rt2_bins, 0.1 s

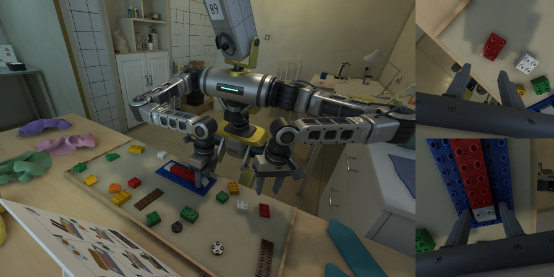R 354 39 33, 0 0 -100, -100 0 0, 45. L 316 255 70, 0 0 -100, 60 -80 0, 45. Base. Camera 802 302 493, -76 -43 -49, -51 86 5

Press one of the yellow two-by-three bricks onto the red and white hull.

0 128 128 129 128 128 128 150 128 128 128 128 128 128 150 128 128 128
